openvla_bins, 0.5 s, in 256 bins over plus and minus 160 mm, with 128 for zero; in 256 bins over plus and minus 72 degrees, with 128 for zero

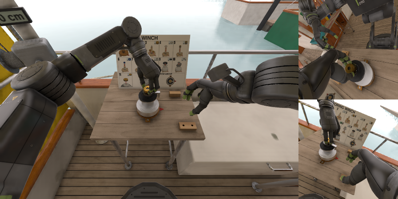R 144 17 389, -34 64 69, -1 -74 68, 56, tips 15 11 124, 24 83 126, 6 82 125, -10 40 66, -22 40 59. L -7 -48 479, 0 68 74, -70 -53 49, 27, tips 15 -25 124, 24 -67 125, 5 -67 125, -10 -43 56, -22 -42 51. Base. Head 0 38. Camera 470, 0 -68 -74

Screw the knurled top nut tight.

128 128 128 128 128 128 151 128 128 128 128 128 128 128 128 128 128 128 128 128 128 128 127 128 128 128 131 132 32 127 133 131 128 127 129 128 125 129 128 128 128 128 128 128 128 128 128 128 128
